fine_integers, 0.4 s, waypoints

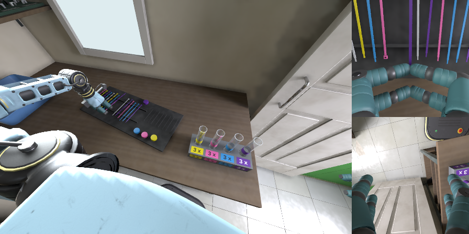R 327 -384 251, 0 0 -100, 0 100 0, 112, tips 19 -66 131, 19 66 131, -19 66 131, -19 -66 131. L 317 563 64, 10 -2 -100, -2 -100 2, 0, tips 19 6 109, 19 -7 109, -19 -6 108, -19 5 109. Base. Head 26 53. Camera 117 33 565, 53 26 -80, 44 -90 0
32684,-38375,25139,0,-31390,8,11170,1859,-6584,13116,1857,6569,13122,-1857,6569,13122,-1857,-6568,13122,31679,56305,6431,31149,-310,1509,0,1856,608,10929,1857,-687,10941,-1857,-561,10850,-1857,532,10877,0,0,0,4543,9328

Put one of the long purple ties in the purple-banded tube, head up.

32696,-38397,25110,1,-31401,-14,11170,1859,-6583,13117,1857,6567,13123,-1857,6567,13123,-1857,-6567,13123,31719,42042,13809,29916,1701,-1057,0,1856,42,10523,1857,197,10311,-1857,150,10320,-1857,-219,10347,1,-18,0,4536,9327
